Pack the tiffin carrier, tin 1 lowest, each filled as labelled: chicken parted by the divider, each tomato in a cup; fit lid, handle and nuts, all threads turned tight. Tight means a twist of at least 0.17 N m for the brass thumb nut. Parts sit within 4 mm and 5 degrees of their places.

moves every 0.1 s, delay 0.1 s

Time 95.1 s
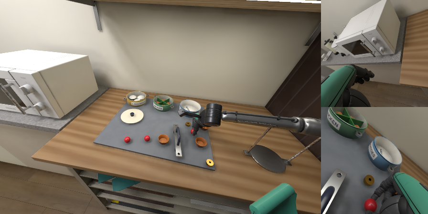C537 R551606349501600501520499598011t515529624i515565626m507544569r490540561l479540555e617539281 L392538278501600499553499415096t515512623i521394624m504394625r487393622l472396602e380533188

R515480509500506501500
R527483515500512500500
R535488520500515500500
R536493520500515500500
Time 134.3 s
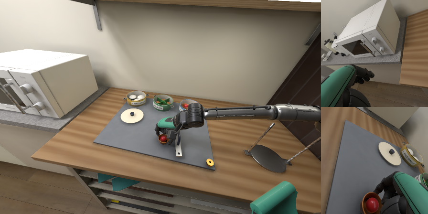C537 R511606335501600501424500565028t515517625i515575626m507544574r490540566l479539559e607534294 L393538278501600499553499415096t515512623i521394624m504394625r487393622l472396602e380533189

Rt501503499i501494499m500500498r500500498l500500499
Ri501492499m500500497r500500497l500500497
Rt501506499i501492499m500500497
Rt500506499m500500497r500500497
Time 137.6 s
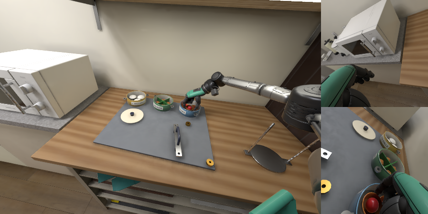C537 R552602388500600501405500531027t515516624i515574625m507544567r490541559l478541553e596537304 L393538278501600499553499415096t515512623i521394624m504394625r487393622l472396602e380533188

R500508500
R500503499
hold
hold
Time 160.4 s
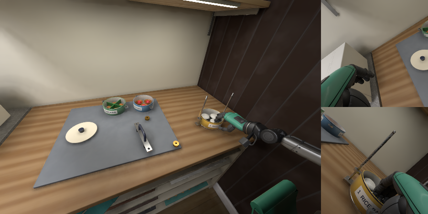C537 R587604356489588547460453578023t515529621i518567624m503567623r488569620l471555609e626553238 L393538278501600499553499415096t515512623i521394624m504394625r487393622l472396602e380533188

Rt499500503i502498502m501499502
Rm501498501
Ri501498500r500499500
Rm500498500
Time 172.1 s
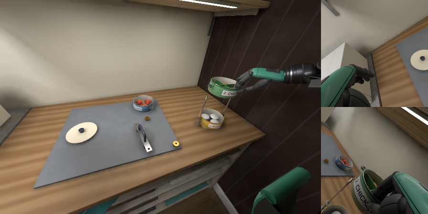C537 R593553361471590533426457551000t516542624i521556625m505553625r487557621l473552610e625550258 L392538278501600499553499415096t515512623i521394624m504394625r487393622l472396602e380532188

R500517498
R500519498
R500521499
R500519499r501495498
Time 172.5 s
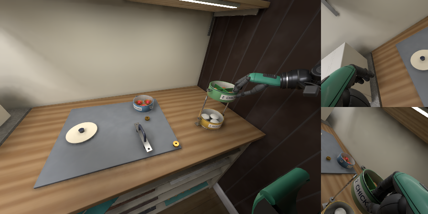C537 R593560360471590532426458552000t516542624i521556625m505553625r487557621l473552610e625551256 L392538278501600499553499415096t515512623i521394624m504394625r487393622l472396602e380532188

R500515499
R500510500
R500507500
R500506500
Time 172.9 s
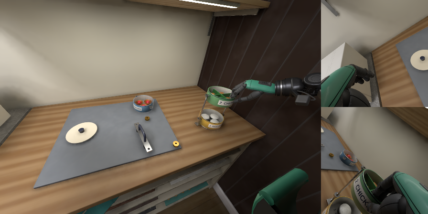C537 R593566360471590532426458552000t516542624i521556625m505553625r488557621l473552610e625552254 L392538278501600499553499415096t515512623i521394624m504394625r487393622l472396602e380532188

R500506499
R500506499
R500504499
hold
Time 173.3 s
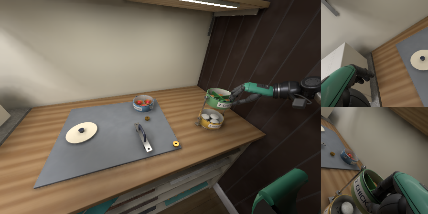C537 R593570360471590532426458552000t516542624i521556625m505553625r488557621l473552610e625553254 L392538278501600499553499415096t515512623i521394624m504394625r487393622l472396602e380532188

hold
hold
R500507500500500501500e499505500
R501516500e499506499
R501524500e499506498
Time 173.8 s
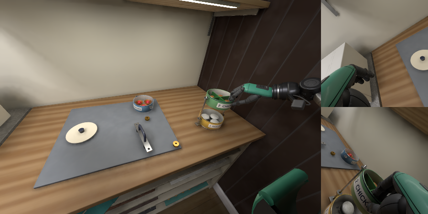C537 R593571360471590532426458552000t516542624i521556625m505553625r488557621l473552610e625553254 L393538278501600499553499415096t515512623i521394624m504394625r487393622l472396602e380532188

R500524500e499505498
R500525500e499505498
R500525500e499505499
R501525500500499501500e499504500
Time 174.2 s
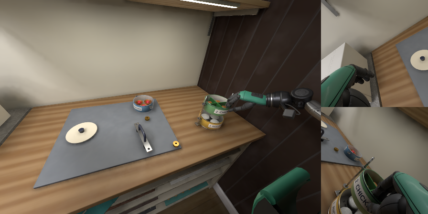C537 R594582360471590532426457552000t516542624i521556625m505553625r488557621l473552610e625556253 L393538278501600499553499415096t515512623i521394624m504394625r487393622l472396602e380533188

R500522500e498506501
R500517500e499503500
R500511500e499503499
Rt501538478
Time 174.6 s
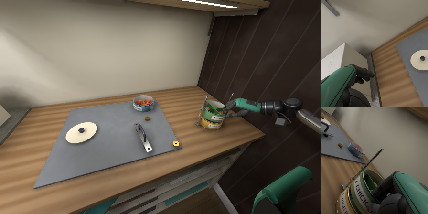C537 R594591361470590532426457552000t516542624i521556625m505553625r488557621l473552609e624557253 L392538278501600499553499415096t515512623i521394624m504394625r487393622l472396602e380533188

R500500500
hold
hold
Rt499499498i500508500m501509499r500509500
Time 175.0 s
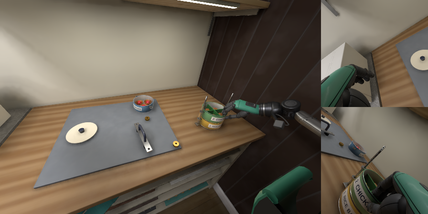C537 R594592361470590531426457552000t516542624i521556625m505553625r488557621l473552609e624558253 L392538278501600499553499415096t515512623i521394624m504394625r487393622l472396602e380532188

Rt499484500i499508500r501508499
Rt500485499i498508500m502509499r502508498
Rt500481500i499508499m501509500r501505500
R500501500t499492501i500504500m499504501r499501501
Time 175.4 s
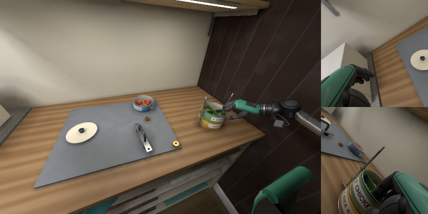C537 R594591361470590532426457551015t515532624i520563625m506561624r489565620l473552610e624558253 L392538278501600499553499415096t515512623i521394624m504394625r487393622l472396602e380533188

Rt499500501i501501500m498502501
Rt499505501i501498501m498499501
Rr499499501
Rm499499501
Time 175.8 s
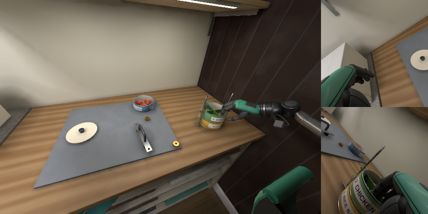C537 R594592361470590532426457551023t515527624i521566625m505565625r488566621l473552610e624558253 L392538278501600499553499415096t515512623i521394624m504394625r487393622l472396602e380532188

hold
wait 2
R500489499
R500476499
R500458500
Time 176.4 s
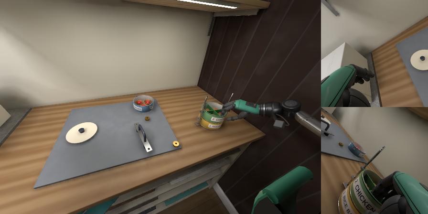C537 R594591361470590532426457551021t515529625i521565625m504565626r487565622l473552610e624557253 L392538278501600499553499415096t515512623i521394624m504394625r487393622l472396602e380532188

R499447500
R493437501500501500500
R485437503500503500500e501490510
R464455507500509500500
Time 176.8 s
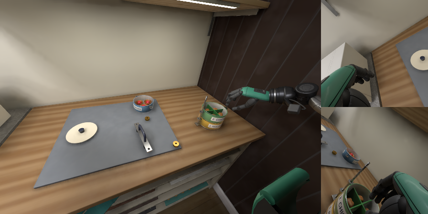C537 R592568361470590532427457552021t515529625i521565625m504565626r487565622l473552610e625552255 L392538278501600499553499415096t515512623i521394624m504394625r487393622l472396602e380533188

R444477512501515500500
R431494514502518500500
R428498514502519500500
R428500514502518500500
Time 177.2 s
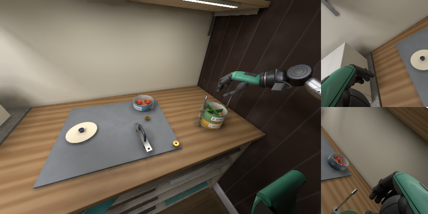C537 R575558365476590537436457564021t515529625i521565625m504565626r487565622l473552610e626548257 L393538278501600499553499415096t515512623i521394624m504394625r487393622l472396602e380532188

R428500514503517501500
R428500514503517501500
R427500515503518501500
R426501515503519501500e463470567
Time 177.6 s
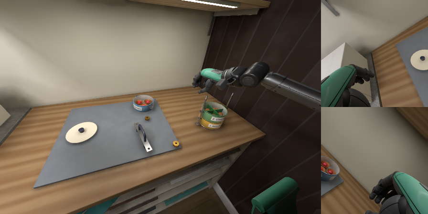C537 R543558372487588545456454577021t515529625i521565625m504565626r487565622l473552610e620537277 L393538278501600499553499415096t515512623i521394624m504394625r487393622l472396602e380532188

R426503516503519501500e450467570
R428510515503520500500e436470567
R431520515503520500500e423478562
R434531514502520500500
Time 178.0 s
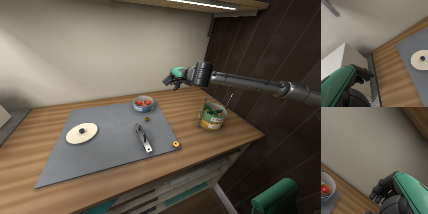C537 R514560379498587550478451584021t515529625i521565625m504565626r487565622l473552610e596526304 L392538278501600499553499415096t515512623i521394624m504394625r487393622l472396602e380533188

R439538514502520500500
R443546512502519499500
R446549512503519499500e411523521
R451548511502517500500e417526510
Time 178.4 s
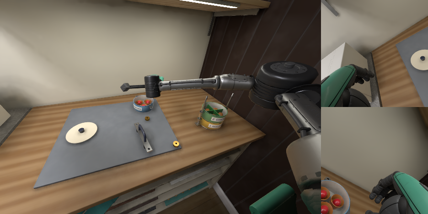C537 R490575384511586550501450586021t515529625i521565625m504565626r487565622l473552610e562530317 L393538278501600499553499415096t515512623i521394624m504394625r487393622l472396602e380532188

R457542510502515500500e426527500
R468532507502512500500
R478523504501509500500
R490512502
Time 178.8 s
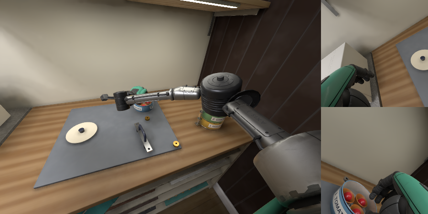C537 R476590386519585549516448584021t515529625i521565625m504565626r487565622l473552610e541538316 L393538278501600499553499415096t515512623i521394624m504394625r487393622l472396602e380532188

R497505501
hold
hold
hold
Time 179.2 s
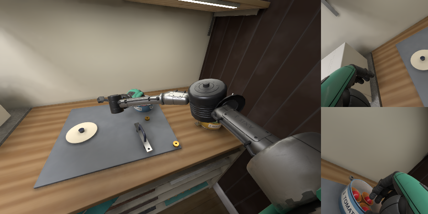C537 R473593387521585548520448583021t515529625i521565625m504565626r487565622l473552610e535541315 L393538278501600499553499415096t515512623i521394624m504394625r487393622l472396602e380532188

hold
R500507500t500499500i500501500m500501500l499508500
R500514501l499516500
R500520501l499514500
R501518501501500500500
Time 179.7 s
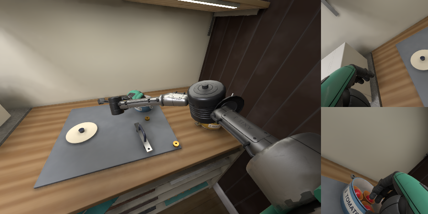C537 R473597387521585548519448583022t515528625i521565625m504565626r487565622l472563610e534543315 L392538278501600499553499415096t515512623i521394624m504394625r487393622l472396602e380532188

R501516500l501503500
R501512500
R500507500
hold
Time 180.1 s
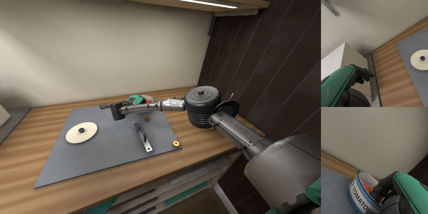C537 R473602388521585549520447583023t515528625i521566625m504566626r487565622l473568610e534546314 L392538278501600499553499415096t515512623i521394624m504394625r487393622l472396602e380532188

hold
hold
Rt500506500i500495500m500494500r500494500l500495500
hold
Rt500506500i500495500m500494500r500494500l500494499
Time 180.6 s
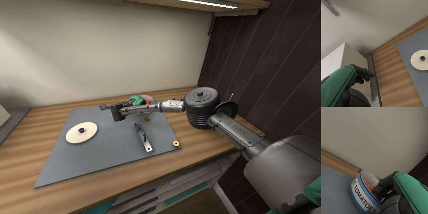C537 R473603388521585549519447583018t515530625i521563625m504563626r487563622l473566610e533547314 L393538278501600499553499415096t515512623i521394624m504394625r487393622l472396602e380532188

Rt500505500i500495500m500494500r500494500l500494499
Rt500505500i500495500m500494500r500499500l500494500
Rt500505500i500495500m500494500
Rt500505500i500495500m500494500l500496500
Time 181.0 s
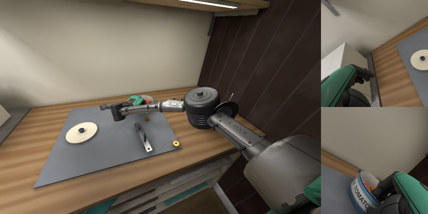C537 R473603388521585549519447583005t515536625i521557626m504555626r487559622l472558609e534547314 L393538278501600499553499415096t515512623i521394624m504394625r487393622l472396602e380532188

Rt501508497i500496498m500498498r500497499l500494500
Rt503523489i499487494m500495496r501495498
Rt505537479i499480490m501491494r501493497
Rt506539477i499479490m501489494r501493497
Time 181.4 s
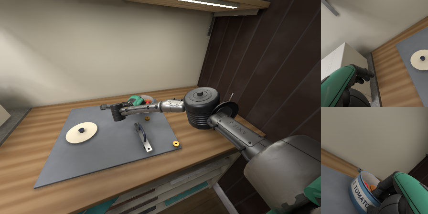C537 R473603387521585549519448583000t515539624i520555625m504553625r487558622l472553609e534547314 L393538278501600499553499415096t515512623i521394624m504394625r487393622l472396602e380532188

hold
Rt506536479i502479490r500496499
Rt505535479
hold
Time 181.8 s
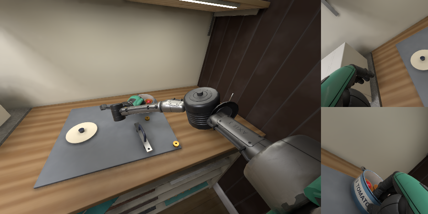C537 R473603387521585548520448583000t516542623i520555625m505552624r487556621l472551609e534547314 L393538278501600499553499415096t515512623i521394624m504394625r487393622l472396602e380532188

R500497500
R500490500
R500481499e502487502
R500469499
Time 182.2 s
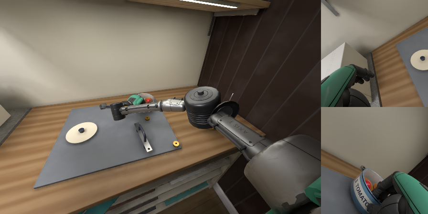C537 R473600387521585548520448583000t516541623i522555625m505552624r487557621l472552609e534545314 L393538278501600499553499415096t515512623i521394624m504394625r487393622l472396602e380532188

R501462499
R501464499
R500472500t503535479r501495498
R500484500
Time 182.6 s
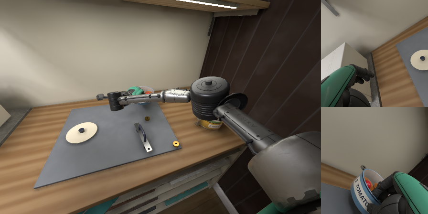C537 R473588387521585548519448583000t516541623i522555625m505552624r487557621l472552609e536539315 L392538278501600499553499415096t515512623i521394624m504394625r487393622l472396602e380533188

hold
hold
hold
R508491498500498499500
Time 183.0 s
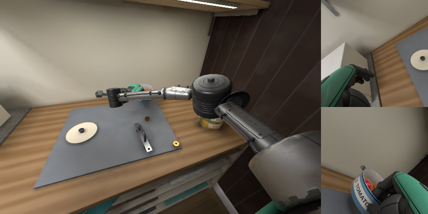C537 R473586387521585548520448583000t516541623i522555625m505552624r488556621l472552609e537538315 L392538278501600499553499415096t515512623i521394624m504394625r487393622l472396602e380532188

R518483496500495499500e528484505
R530472494500491500500e549476505
R537468491499488500500
R542462491499486499500
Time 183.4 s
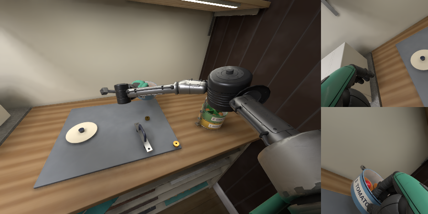C537 R483577385516585550510448585000t516541623i522555625m505552624r488556621l472552609e554530317 L393538278501600499553499415096t515512623i521394624m504394625r487393622l472396602e380532188

R543463490499485499500
R543463491499485499500
R544464490498485500500
R547468490498485499500t502535480r500496499e566493471
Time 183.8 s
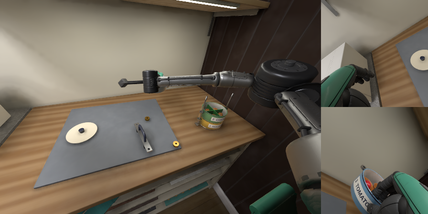C537 R499562382506586551492449586000t516541623i522555625m505552624r488556621l472552609e581525311 L392538278501600499553499415096t515512623i521394624m504394625r487393622l472396602e380533188

R551473489499485499500
R553479489499485499500
R555485488498485500500
R555491489498485500500
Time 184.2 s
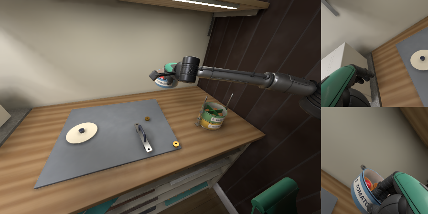C537 R517554379498586550476451584000t516541623i522555625m505552624r488556621l472552609e599526301 L392538278501600499553499415096t515512623i521394624m504394625r487393622l472396602e380533188

R556496489499486500500r501495498
R556499489499486500500
R556499488499486499500
R557499488499485499500e520526453
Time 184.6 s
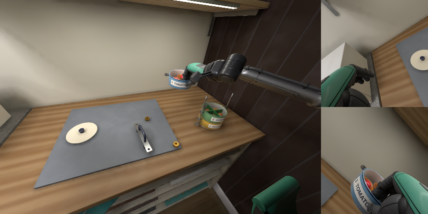C537 R542553373488588546457453577000t516541623i522554625m505552624r488556621l472552609e620537276 L392538278501600499553499415096t515512623i521394624m504394625r487393622l472396602e380533188

R557499489499485499500e515524459
R556500489498486500500e509521467
R556500490498486499500e506516473
R556500489498485499500e503515480
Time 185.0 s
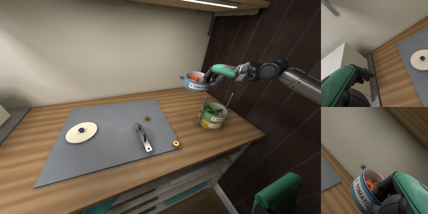C537 R562553369481589542444455570000t516541623i522555625m505552624r488556621l472552609e625544264 L393538278501600499553499415096t515512623i521394624m504394625r487393622l472396602e380532188

R556500488499485499500
R554499489499485500500
R550500490498486499500t501535480
R540500492498489499500
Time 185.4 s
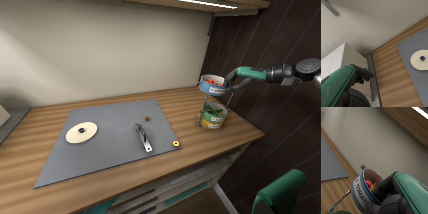C537 R583553364473589537431456558000t516541623i522554625m505552624r488556621l472552609e625549257 L392538278501600499553499415096t515512623i521394624m504394625r487393622l472396602e380532188

R528500494499492499500
R514500496
hold
hold
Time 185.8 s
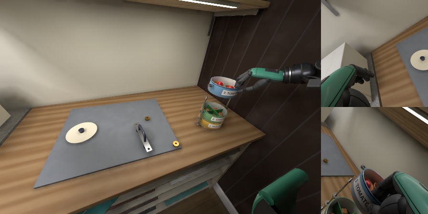C537 R593554361471590533426457552000t516541623i522554624m505552624r488556621l472552609e625549258 L392538278501600499553499415096t515512623i521394624m504394625r487393622l472396602e380532188

hold
R500499500
R500500500
R500505499499501500500
R500511498498502499500
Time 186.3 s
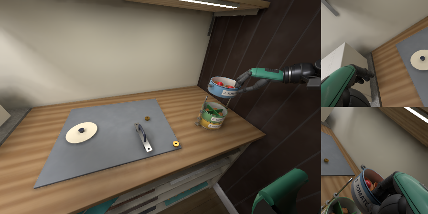C537 R593554361471590533426457552000t516541623i522554624m505552624r488556621l472552609e625549258 L392538278501600499553499415096t515512623i521394624m504394625r487393622l472396602e380532188

R500517498
R500519499e500506495
R500521499e499509497
R500520499e499508497
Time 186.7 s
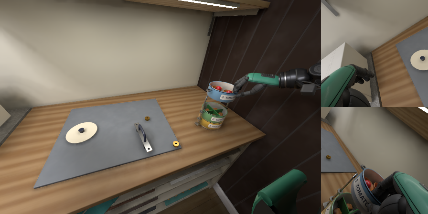C537 R593560361473591531426459554000t516541623i522554624m505552624r488556621l472552609e625550256 L393538278501600499553499415096t515512623i521394624m504394625r487393622l472396602e380532188

R500514500
R500511499
R500507500
R500507500
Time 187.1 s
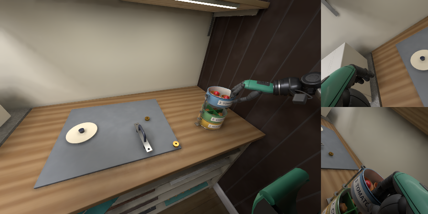C537 R593567361473591531426459554000t516541623i522554624m505552624r488556621l472551609e625553255 L392538278501600499553499415096t515512623i521394624m504394625r487393622l472396602e380533188

R500507500
R500507500
R500504500
hold
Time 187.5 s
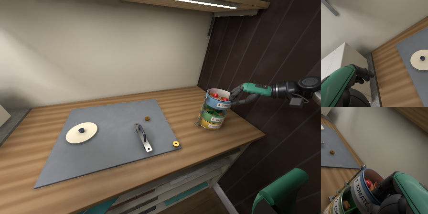C537 R593570361473591531426459554000t516541623i522554624m505552624r488556621l472551609e625553254 L392538278501600499553499415096t515512623i521394624m504394625r487393622l472396602e380533188

hold
Rt500535480i498479489
hold
R500503500
R500511501500500500500
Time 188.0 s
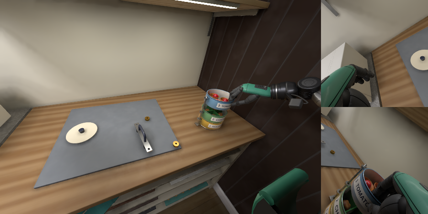C537 R593570361473591531426459554000t515541623i521554624m505552624r488556621l472551609e625553254 L392538278501600499553499415096t515512623i521394624m504394625r487393622l472396602e380533188

R499517501
R499521501
R499518501500500500500
R499513501m500491495r500496499l502501500
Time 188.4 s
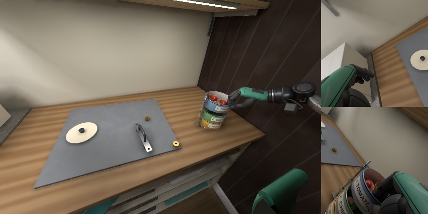C537 R593576361473591531426460554000t515541623i520554624m505552624r488556621l472551609e625554254 L392538278501600499553499415096t515512623i521394624m504394625r487393622l472396602e380533188

R499507501
hold
hold
hold
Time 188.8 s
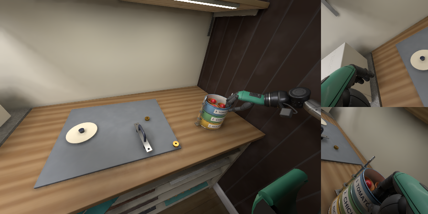C537 R593580361473591531426460554000t515541623i520554624m504552624r488556621l472551609e625554253 L392538278501600499553499415096t515512623i521394624m504394625r487393622l472396602e380533188

Rt499498498i499508500m500509499r501509499l503501500
Rt500486499r502508499
Rt501488498i498508500m501509499r502508499
Rt500484498i499508499m500509501r500506500
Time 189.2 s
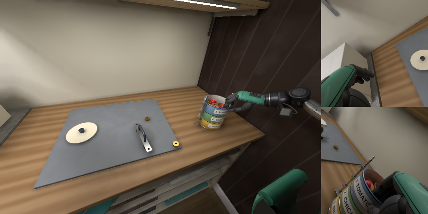C537 R593580361473591531426460554009t515535622i519560624m504559623r489563620l474551609e625554253 L392538278501600499553499415096t515512623i521394624m504394625r487393622l472396602e380533188

Rt499495501i500505500m499504502r499502501
R500500500t499501502i501502500m499501501
Rt499505502m499498500r499499501
Rm500498500
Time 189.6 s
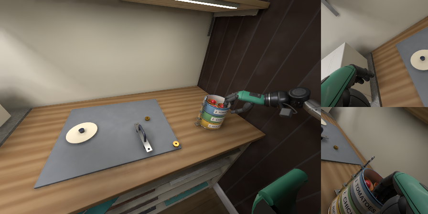C537 R593580361473591531426460554022t514528623i519566624m503564625r488566621l475551608e625554253 L392538278501600499553499415096t515512623i521394624m504394625r487393622l472396602e380533188

hold
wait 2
R500494500
R500487500
R500479500i501500500
